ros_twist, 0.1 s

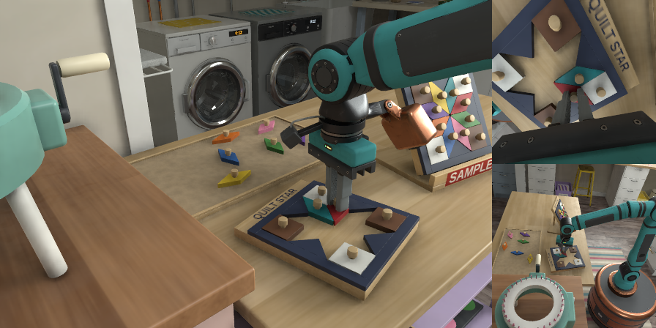R 621 93 45, -1 -3 -100, 100 -2 -1, 14. Base. Camera 185 498 418, 78 -41 -46, -48 -88 -3

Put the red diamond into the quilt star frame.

twist: {linear: {x: 0.000, y: 0.000, z: 0.000}, angular: {x: 0.00, y: 0.00, z: 0.00}}
gripper: {position: 0.000}
cmd_vel: {linear: {x: 0.000, y: 0.000}, angular: {z: 0.00}}
